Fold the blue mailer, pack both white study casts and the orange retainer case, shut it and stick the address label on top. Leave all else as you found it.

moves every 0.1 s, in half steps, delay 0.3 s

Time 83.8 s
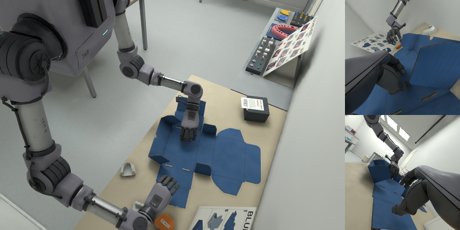C552 R496718326533577554540436566059t516508625i524582625m505582625r486582622l465582609e410659313 L518730393493595470519531593021t517469624i522433625m505433625r487432621l467431610e456666446

Lt490527501
R500498500 Lt490528501
Lt490528500
R498498494 Lt490529500
R493492471
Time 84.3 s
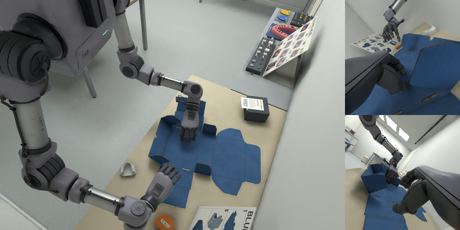C552 R497711332534577554540436565056t515511625i524582625m505582625r486582622l465582609e404660315 L518730392493595470519531593022t516470624i522433625m505433625r487432621l467431610e456666445

R487490445
R484502432 Lt490529501
R484516438502500499500
R489518459
R496510480 Lt490529500
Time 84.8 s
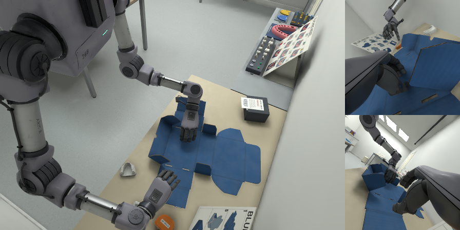C552 R495710325534577555540436566056t515511625i524582625m505582625r486582622l465582609e404658311 L518730392493595470519531593023t516471623i522433625m505433625r487432621l467431610e456666445

R498504494
R499502498
hold
hold
R499532498
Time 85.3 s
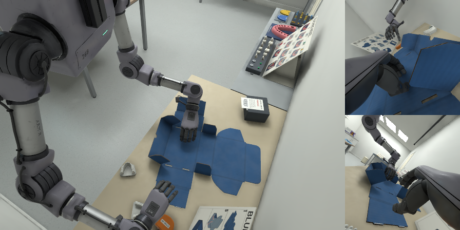C552 R493713317534576555540435565056t515511625i524582625m505582625r486582622l465582609e407656306 L518730392493595470519531593024t516472623i522433625m505433625r487432621l467431610e456666445

R497560497498500501500
R497566499 Lt490528501
R497552497
R497536499
R500526500
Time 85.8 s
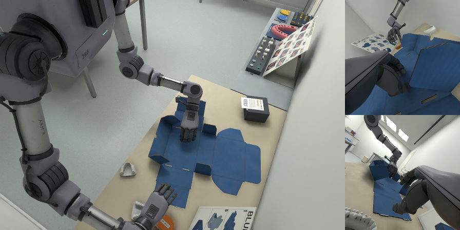C552 R493720317534576555540436565056t515511625i524582625m505582625r486582622l465582609e411657307 L518730392493595470519531593024t515472623i522433625m505433625r487432621l467431610e456666445

R502514508
R502506514 Lt490527502
R502502520t499497500
R503502522t499496500
R504502518
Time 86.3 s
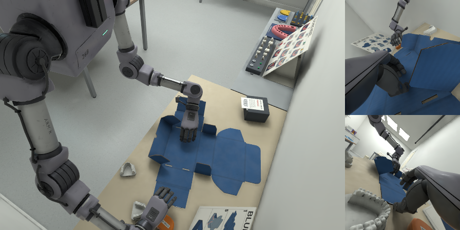C552 R493727317534577555540436565053t516514625i524582625m505582625r486582622l465582609e418657309 L518730392493595470519531593024t516472623i522433625m505433625r487432621l467431610e456666445

R503504516t501497500
R502502514
R502496514
R503476516t502501500 Lt489528500
R502454518
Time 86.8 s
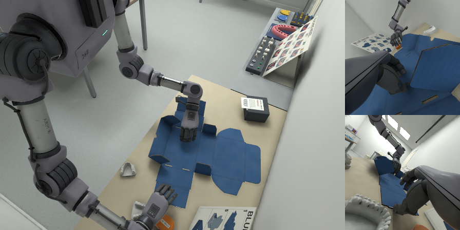C552 R493727319533578554540437566056t514510624i524582625m505582625r486582622l465582609e416658311 L518730392493595470519531593024t516472624i522433625m505433625r487432621l467431610e456666445

R504442524t503507500 Lt489529499
R507444534t504510500
R510448545t505512501
R512458549t505514500
R508476537t505515500 Lt491526500
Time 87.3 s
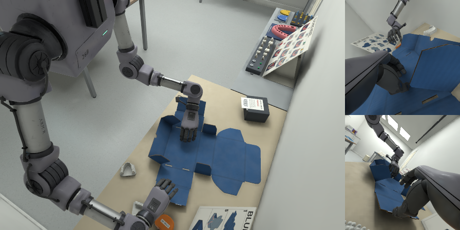C552 R494718322533578553540437567064t512503624i524582625m505582625r486582622l465582609e409658310 L518730392493595470519531593025t515473624i522433625m505433625r487432621l467431610e456666445

Rt505516500 Lt491525500
Rt504514500 Lt491524501
R500506513 Lt492523501
Rt502503501
Rt500498501
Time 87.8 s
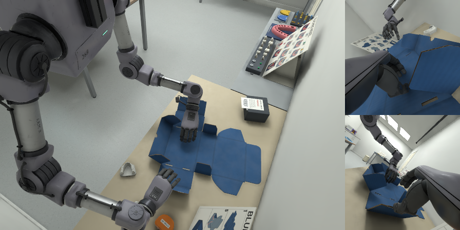C552 R496710328533578553540438567051t516516624i524582625m505582625r486582622l465582609e403658312 L518730392493595470519530593026t514474623i522433625m505433625r487432621l467431610e456666445

Rt500494501 Lt492523502
R500504506t499491501
R493508479t498489501 Lt493522502
R483516440t498488501
R481544426t499490501
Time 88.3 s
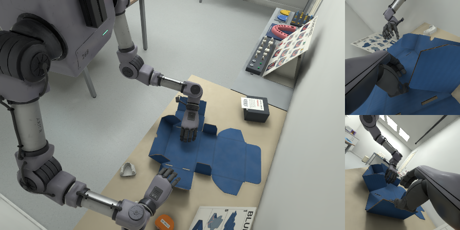C552 R496710329533577554540437566044t518523624i524582625m505582625r486582622l465582609e403659313 L518730392493595470519530593025t515473623i522433625m505433625r487432621l467431610e456666445

R486574437t499497500
R497580490
R507560535
R514530563t500501500 Lt493524502
R518506574
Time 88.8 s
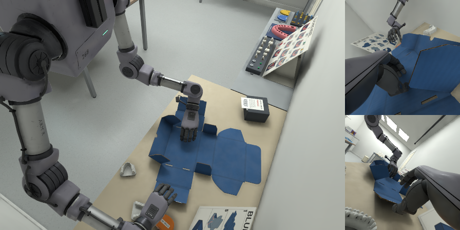C552 R493721316534576555540436565057t515510625i524582625m505582625r486582622l465582609e410657307 L518730392493595470519530593024t515472623i522433625m505433625r487432621l467431610e456666445

R518480568498496501500
R520458550500490500500
R524450530500480500500
R527456519501470502500t500501500
R530456522500472500500 Lt494525501
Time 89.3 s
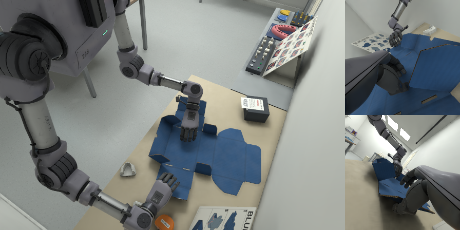C552 R497724332533577555539436566056t515511625i524582625m505582625r486582622l465582609e413661317 L518730393493595470519531593023t515471624i522433625m505433625r487432621l467431610e456666445

R527446533502478499500t499503499
R522444548502486499500t499504499
R517450553
R510466543t500504500 Lt493525500
R504482526
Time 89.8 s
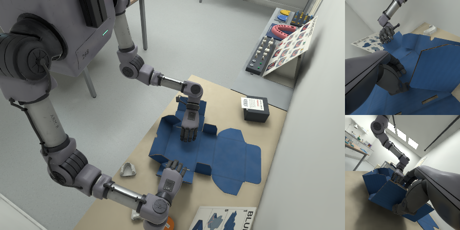C552 R503711339521577561524436573057t515510624i524582625m505582625r486582622l465582609e421662320 L519730392493595470519530593024t516472624i522433625m505433625r487432621l467431610e456666445

R501494508t500504500
hold
Rt500503500
hold
Rt500502501
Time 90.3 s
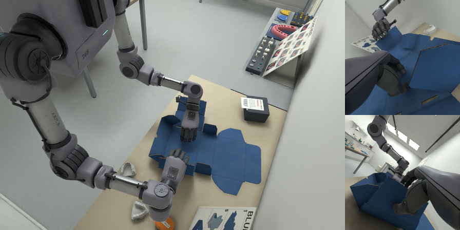C552 R505705346520577561523436573055t515512624i524582625m505582625r486582622l465582609e420663325 L519730392493595470519531593025t515473623i522433625m505433625r487432621l467431610e456666445

hold
R499494498500498500500 Lt493524502
R498468492t501501500
R494446483500498500500 Lt494524502
R490438470
R497448470499498503500t500500499i500498500m500498500r500498500l501497500 L498510501
R522480484491496505500t500505499i500497500m500499500r500495500l501495500 L505478490
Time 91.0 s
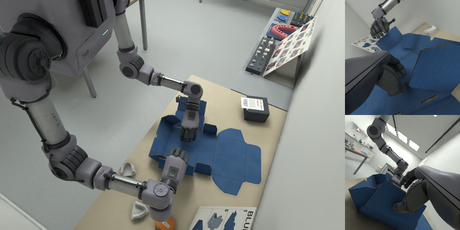C552 R505700345519577561523436573054t515513625i524582625m505582625r486582622l465582609e420663324 L519730392493595470519531593024t515472623i522433625m505433625r487432621l467431610e456666445

R549508503483492507500t500508499i500496500m500498500l501495500 L513442483498498501500
R564522515480490511500t500509500i500496500m500498500 L517412488t498510500
R561522514478492511500t500499501i500499500m500499500 L521410500501500502500t504500499
R557524513478492511500t500500501i500497500m500497500r500497500l500498500 L539432517504504505500t505496499
R554526512478492511500t500501500i500495500m500495500r500495500l501496500 L567458531507506510500t504494499r500501500l500501500
